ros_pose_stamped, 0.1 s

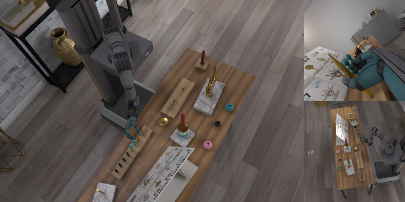R 421 -355 844, 94 -33 -1, -33 -94 -2, 19, tips 12 23 104, 20 55 105, 5 55 105. Base. Camera 851 -629 2103, -33 34 -88, 83 55 -10
pose: {position: {x: 0.4212, y: -0.3554, z: 0.8445}, orientation: {x: 0.697, y: -0.128, z: 0.696, w: 0.110}}
gripper: {position: 0.0193}
thumb: {thumb_x: 0.0122, thumb_y: 0.0231, thumb_z: 0.1045}
index: {index_x: 0.0202, index_y: 0.0551, index_z: 0.1050}
middle: {middle_x: 0.0054, middle_y: 0.0549, middle_z: 0.1054}
base: {forward: 0.0000, left: 0.0000, turn_left: 0.000}

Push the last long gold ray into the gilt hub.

pose: {position: {x: 0.4211, y: -0.3553, z: 0.8445}, orientation: {x: 0.698, y: -0.128, z: 0.696, w: 0.110}}
gripper: {position: 0.0132}
thumb: {thumb_x: 0.0124, thumb_y: 0.0268, thumb_z: 0.1045}
index: {index_x: 0.0192, index_y: 0.0541, index_z: 0.1050}
middle: {middle_x: 0.0035, middle_y: 0.0512, middle_z: 0.1044}
base: {forward: 0.0002, left: 0.0000, turn_left: 0.001}
